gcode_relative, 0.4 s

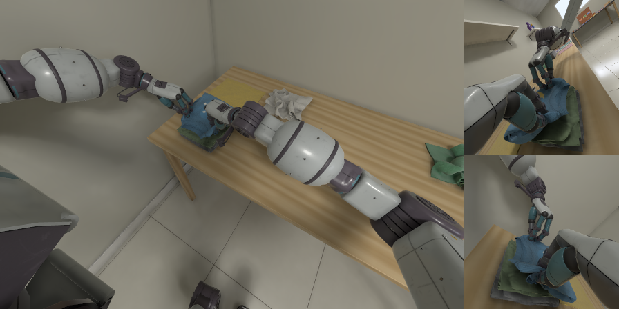R 632 318 882, 25 30 -92, 39 84 38, 1, tips 18 41 155, 29 61 154, 5 64 156. L 638 464 884, 20 -33 -92, -25 89 -38, 0, tips 18 -46 153, 31 -62 155, 5 -63 155. Base. Head 26 54. Camera 199 32 1388, 52 25 -81, 44 -90 0

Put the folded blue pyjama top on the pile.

T1 G91 G1 X-3.2 Y0.1 Z-1.1 A0.0 B0.0 C0.0 S0.0
T2 G91 G1 X-2.5 Y-0.2 Z-1.7
